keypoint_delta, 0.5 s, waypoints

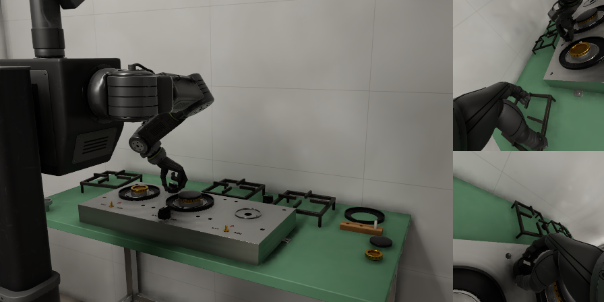R -184 437 1362, 1 100 0, 94 0 35, 29, tips 13 16 104, 20 58 105, 5 58 105, -9 36 47, -18 35 42. L -499 369 1500, 0 100 0, -89 0 -46, 68, tips 13 1 105, 20 -79 105, 5 -79 105, -8 -34 55, -18 -33 50. Base. Camera 521, 0 22 97, 100 1 0

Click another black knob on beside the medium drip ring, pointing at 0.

R500508500514499505486500495t501521495i499489497m501490496r500499500l500500500 L500500500496500498504500502t500500500i500499500m500500500r500500500l500500499 B500500500
